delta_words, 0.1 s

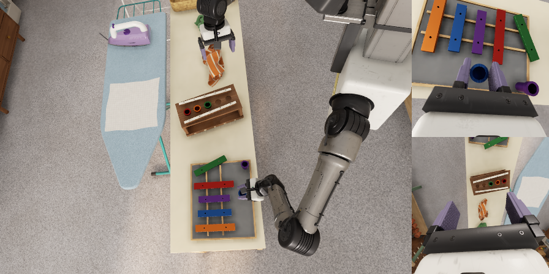R -110 883 685, -3 97 -26, -96 -10 -27, 94. L -73 1381 267, -79 62 -2, -2 0 100, 37. Base. Camera 1483, -16 92 37, 99 17 0

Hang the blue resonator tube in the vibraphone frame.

R right 0 L left 7 up 31 away 34 cw 4 close 10
